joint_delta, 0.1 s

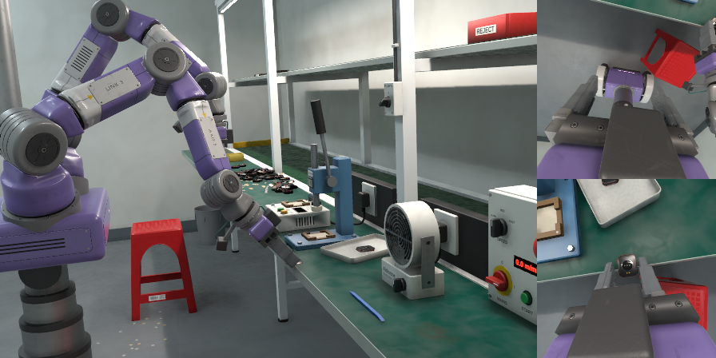R joints -32 71 -47 114 -22 -35 41, 545 -169 14, 64 0 -77, 1 -100 0, 42. L joints -33 35 -17 107 -13 46 29, 427 48 185, 0 0 -100, 0 -100 0, 94. Torso joints 193. Camera 226 -1368 397, 23 96 -16, 97 -24 -6

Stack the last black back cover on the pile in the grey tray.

R502503502498504500497500 L500501500501500498500500
